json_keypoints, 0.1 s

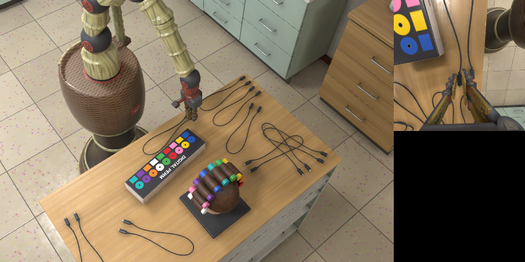R 478 84 898, 1 7 -100, -96 28 1, 12. Base. Camera 1104 -831 2437, -30 46 -83, 82 58 2
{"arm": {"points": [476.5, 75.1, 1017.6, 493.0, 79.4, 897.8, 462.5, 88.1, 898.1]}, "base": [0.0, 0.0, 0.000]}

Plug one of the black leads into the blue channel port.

{"arm": {"points": [482.0, 51.5, 1046.6, 485.3, 70.4, 927.7, 469.9, 82.7, 930.9]}}
